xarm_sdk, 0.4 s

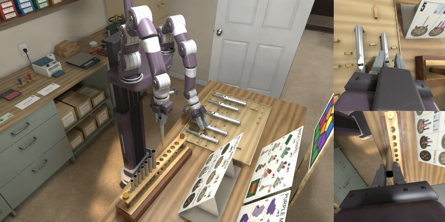R 348 -355 363, -3 1 -100, 99 -13 -3, 22. L 456 -26 108, 59 -23 -77, -25 -96 10, 33. Base. Camera 810 -1109 1147, -38 67 -63, 87 49 0
right.set_servo_cartesian([348.4, -355.2, 363.5, -178.3, -0.5, 82.8])
right.set_gripper_position(199)
left.set_servo_cartesian([456.5, -26.3, 108.1, 172.4, -39.0, -9.5])
left.set_gripper_position(297)
base.move(0.0, 0.0, 0.0)

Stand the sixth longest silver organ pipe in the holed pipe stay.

right.set_servo_cartesian([366.9, -427.0, 357.8, -180.0, 3.5, 92.9])
right.set_gripper_position(84)
left.set_servo_cartesian([476.8, -29.9, 77.8, 179.8, -25.7, -0.3])
